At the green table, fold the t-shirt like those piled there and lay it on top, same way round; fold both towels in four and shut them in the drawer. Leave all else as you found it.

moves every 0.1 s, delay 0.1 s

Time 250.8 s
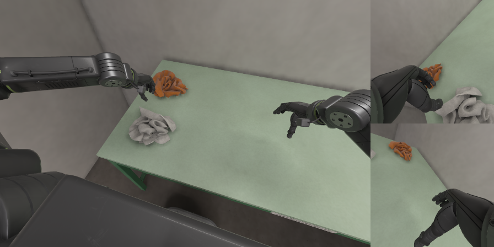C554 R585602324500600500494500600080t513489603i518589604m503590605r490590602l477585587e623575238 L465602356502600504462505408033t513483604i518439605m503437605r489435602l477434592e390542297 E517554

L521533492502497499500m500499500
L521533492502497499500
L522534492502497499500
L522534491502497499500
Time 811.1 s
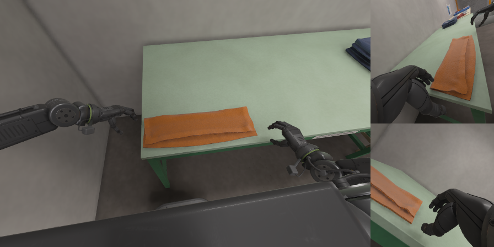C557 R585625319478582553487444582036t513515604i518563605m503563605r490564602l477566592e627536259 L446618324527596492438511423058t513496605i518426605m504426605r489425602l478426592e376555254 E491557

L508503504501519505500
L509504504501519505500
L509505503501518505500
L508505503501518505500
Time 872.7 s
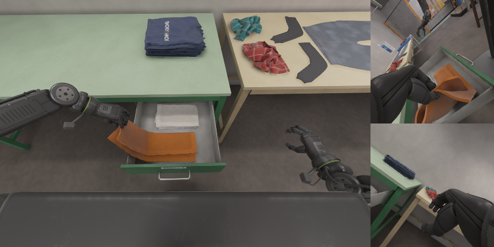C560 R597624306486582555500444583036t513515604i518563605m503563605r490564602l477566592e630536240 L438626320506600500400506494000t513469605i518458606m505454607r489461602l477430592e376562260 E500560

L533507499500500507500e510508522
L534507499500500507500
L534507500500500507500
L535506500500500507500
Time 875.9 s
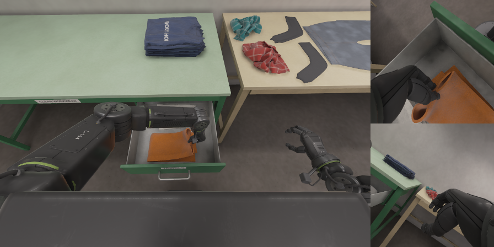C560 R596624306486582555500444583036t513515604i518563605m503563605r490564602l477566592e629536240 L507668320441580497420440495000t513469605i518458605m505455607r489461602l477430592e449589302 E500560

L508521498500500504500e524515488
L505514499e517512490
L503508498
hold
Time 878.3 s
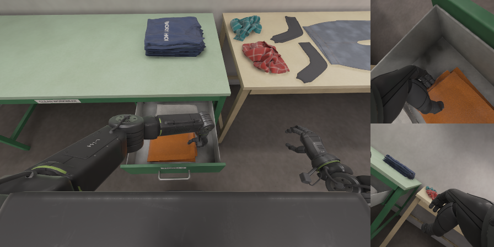C560 R596624306486582555500444583036t513515604i518563605m503563605r490564602l477566592e629536240 L511675320437578496422437495042t513488604i518434605m503433605r490433602l477431592e457596297 E500560

L502500499500500499500
L503499500500500498500
L504499500500500497500
L505499499500500496500
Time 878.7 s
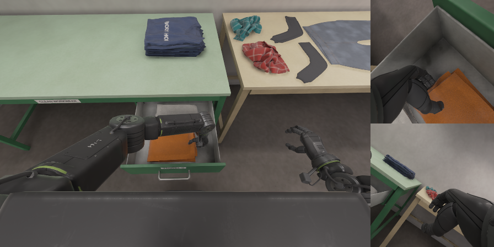C560 R596624306486582555500444583036t513515604i518563605m503563605r490564602l477566592e629536240 L511675320438578496422438495042t513488604i518434605m503433605r490433602l477431592e458596296 E500560

L506499499
L506499499501500495500
L507498499501500493500
L507497499501500491500
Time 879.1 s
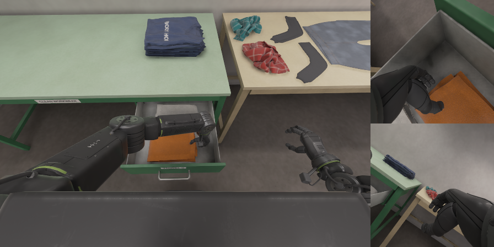C560 R596624306486582555500444583036t513515604i518563605m503563605r490564602l477566592e629536240 L514675320442581497419441495042t513488604i518434605m503433605r490433602l477431592e458596296 E500560

L507496499501500490500
L506495500500500489500
L505494500500500489500
L504492500501500488500
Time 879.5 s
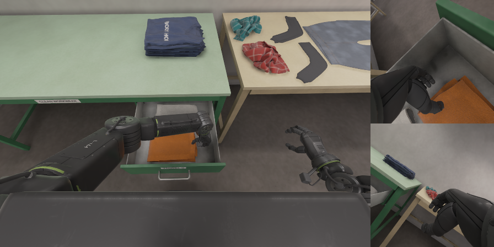C560 R596624306486582555500444583036t513515604i518563605m503563605r490564602l477566592e629536240 L516674320450587497413450495042t513488604i518434605m503433605r490433602l477431592e455597296 E500560

L502488499501500486500
L500483499501500484500
L498479499501500483500
L496474499501498483500
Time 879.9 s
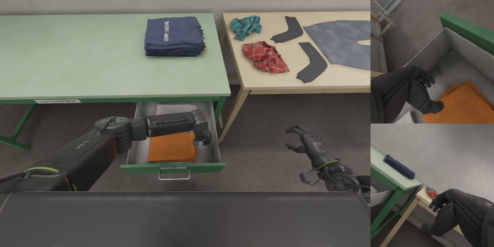C560 R596624306486582555500444583036t513515604i518563605m503563605r490564602l477566592e629536240 L518671320464593498407464495042t513488604i518434605m503433605r490433602l477431592e448598296 E500560

L491470499501496483500
L484466499502494484500
L476463499502492484500
L470463499502492484500
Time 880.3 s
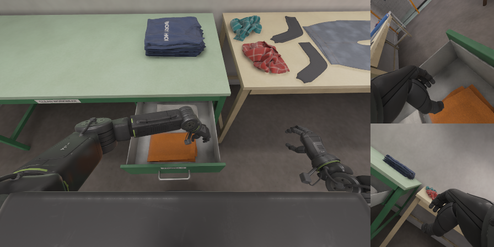C560 R596624306486582555500444583036t513515604i518563605m503563605r490564602l477566592e629536240 L516662320482598499402482490042t513488604i518433605m503433605r490433602l477431592e435598295 E500560

L466465498502492484500e443491485
L464469498501491486500
L464474498500490489500
L465478498499488491500
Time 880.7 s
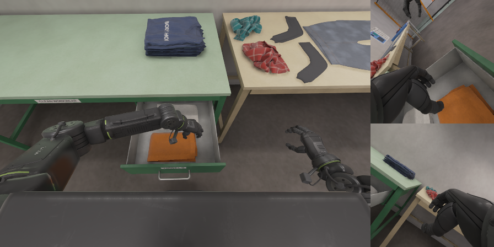C560 R596624306486582555500444583036t513515604i518563605m503563605r490564602l477566592e629535240 L506651320498600500402498481042t513488604i518433605m503433605r490433602l477431592e418595290 E500560

L465481498499488493500
L464482497499487494500
L463484497498488494500
L462485497498487494500
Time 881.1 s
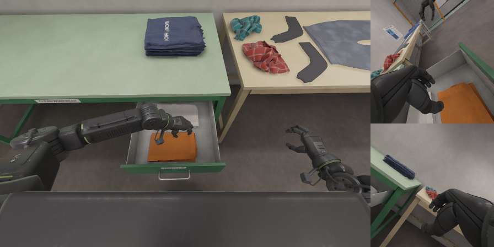C560 R596624306486582555500444583036t513515604i518563605m503563605r490564602l477566592e629535240 L496645320506600500406506468042t513488604i518433605m503433605r490433602l477431592e405592283 E500560

L461488497499488494500
L460490496499487494500
L458493496499488494500
L465495496499490495500
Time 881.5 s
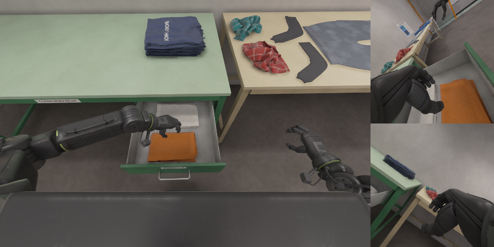C560 R597624306486582555500444583036t513515604i518563605m503563605r490564602l477566592e629535240 L484641319513599500411511455042t513488604i518433605m503433605r490433602l477431592e395588275 E500560

L477497497499493497500
hold
hold
hold
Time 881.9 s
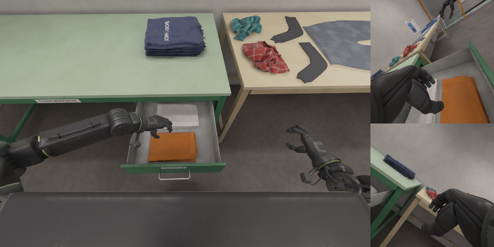C560 R597624306486582555500444583036t513515604i518563605m503563605r490564602l477566592e629535240 L477640318516599500416514448042t513488604i518433605m503433605r490433602l477431592e388584269 E500560

L499500499
hold
L498500494501498499500t500495500i500505500m500505500r500505500l500503499
L497500484502493498500
L495501475503489497500i500505500m500505500r500505500l500503500
L495501469504486496500t500496500i500504500m500505500r500505500l500505500
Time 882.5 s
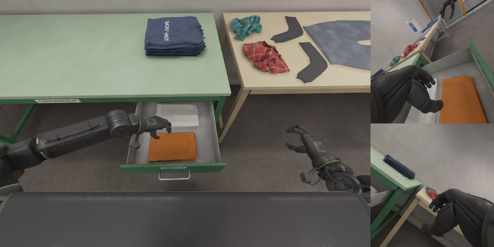C560 R597624306486582555500444583036t513515604i518563605m503563605r490564602l477566592e629535240 L477640317517599501417515446036t513485604i518437605m503436605r490436602l477434592e387585267 E500560

L495501468505485495500i500504500m500505500r500504500l500506500
L496501468505484495500t500497500i500504500m500505500r500504500
L497502469505484495500t500496500i500504500m500505500r500504500l500505500
L497503470505484495500i500504500m500505500r500504500l500505500
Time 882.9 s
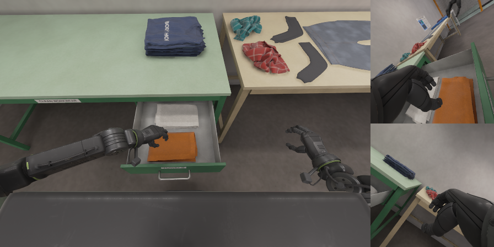C560 R597624306486582555500444583036t513515604i518563605m503563605r490564602l477566592e629535240 L475641308521597508427521435027t513481604i518442605m503442605r490441602l477440592e385587255 E500560

L498503471505484495500t500496500i500504500m500505500r500504500l500505500
L498503472505484495500t500496500i500504500m500505500r500504500l500505500
L499504473506484496500t500496500i500504500m500505500r500504500l500505500e510514451
L501504473508483496500t500496500i500504500m500505500r500504500l500505500e515515445
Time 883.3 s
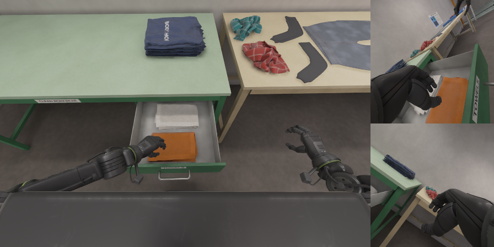C560 R597624306486582555500444583036t513515604i518563605m503563605r490564602l477566592e629536240 L475642299524596517441528425017t513477604i518447605m503448605r490446602l477445592e385592240 E500560

L502506473510482497500t500496500i500504500m500505500r500504500l500505500
L503506472511482497500t500496500i500504500m500505500r500504500l500505500
L503508472511482497500t499496500i500504500m500505500r500504500l500505500
L504509473512482497500t499496500i500504500m500504500r500504500l500505500
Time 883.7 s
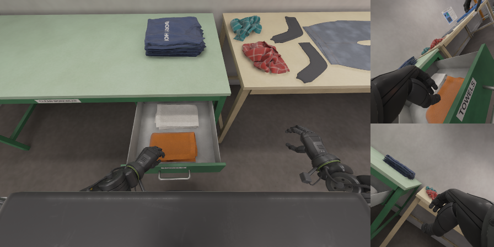C560 R597624306486582555500444583036t513515604i518563605m503563605r490564602l477566592e629536240 L476643291524592530457538418007t513472604i518451605m503454605r490451602l476452592e391597222 E500560

L504510474512482498500t500496500i500505500r500505500
L504511476512482498500t500495500i500505500r500504500e558500429
L503513479511482499500t500495500
L503514484511482498500t500495500
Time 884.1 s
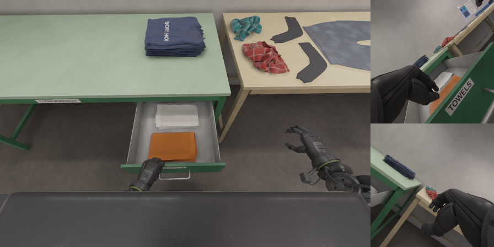C560 R597624306486582555500444583036t513515604i518563605m503563605r490564602l477566592e629536241 L477646284519587546475549417000t513468604i518456606m503458605r490456602l476457592e406599199 E500560

L503514488509486498500t501491497i499506498m500503499
L502514493506491499500t502481491i498511495m500505497
L501514496t501490496i499506497m500503498
L500516498t501496499i500504499m500501500
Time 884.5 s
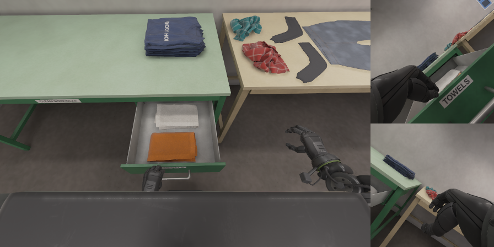C560 R596624306486582555500444583036t513515604i518563605m503563605r490564602l477566592e629536241 L478650280512582557490558419000t512464604i517458606m503459605r490457602l476457592e418600189 E500560

L499517499t501498499i501503499
L499520500t501498499m500501500
L499521500
L499522500
